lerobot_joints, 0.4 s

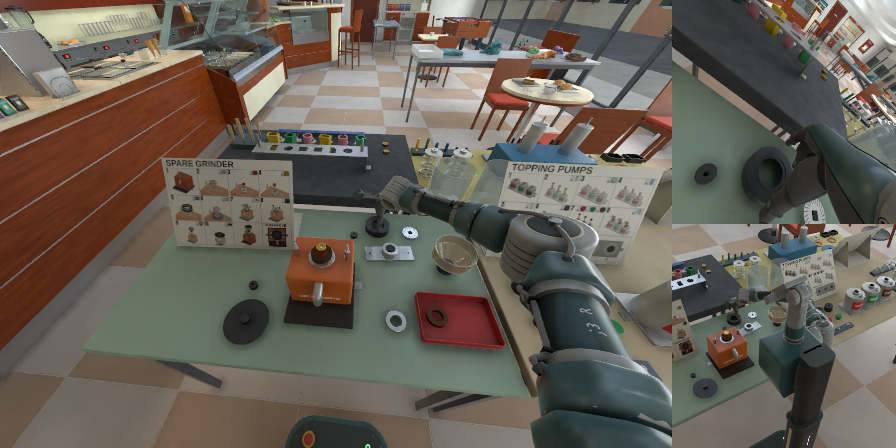R joints 81 25 -101 64 57 -47 56, 726 -90 62, 0 1 -100, 100 1 0, 65, tips 15 -8 124, 15 101 125, 6 43 74, -10 40 66, -21 39 60. Torso joints 689. Base. Head 6 46. Camera 136 5 631, 69 7 -72, 10 -99 0
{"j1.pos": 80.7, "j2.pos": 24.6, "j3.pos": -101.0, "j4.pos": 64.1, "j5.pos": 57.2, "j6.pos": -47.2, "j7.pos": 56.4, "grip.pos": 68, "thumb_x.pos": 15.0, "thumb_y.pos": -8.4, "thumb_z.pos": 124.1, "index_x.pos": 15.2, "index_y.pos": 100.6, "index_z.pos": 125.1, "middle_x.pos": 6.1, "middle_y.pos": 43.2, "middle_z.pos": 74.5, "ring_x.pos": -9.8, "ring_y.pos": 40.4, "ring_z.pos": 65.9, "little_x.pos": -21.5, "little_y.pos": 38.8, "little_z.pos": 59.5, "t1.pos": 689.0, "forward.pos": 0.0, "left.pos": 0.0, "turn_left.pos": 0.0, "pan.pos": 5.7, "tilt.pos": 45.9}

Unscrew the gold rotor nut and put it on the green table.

{"j1.pos": 86.8, "j2.pos": 26.2, "j3.pos": -100.7, "j4.pos": 77.4, "j5.pos": 54.0, "j6.pos": -61.8, "j7.pos": 72.7, "grip.pos": 46, "thumb_x.pos": 14.9, "thumb_y.pos": 3.7, "thumb_z.pos": 124.5, "index_x.pos": 15.3, "index_y.pos": 79.4, "index_z.pos": 125.3, "middle_x.pos": 6.1, "middle_y.pos": 43.0, "middle_z.pos": 74.2, "ring_x.pos": -9.9, "ring_y.pos": 40.5, "ring_z.pos": 65.4, "little_x.pos": -21.2, "little_y.pos": 38.7, "little_z.pos": 59.6, "t1.pos": 689.8, "forward.pos": 0.0, "left.pos": 0.0, "turn_left.pos": 0.0, "pan.pos": 5.7, "tilt.pos": 45.9}
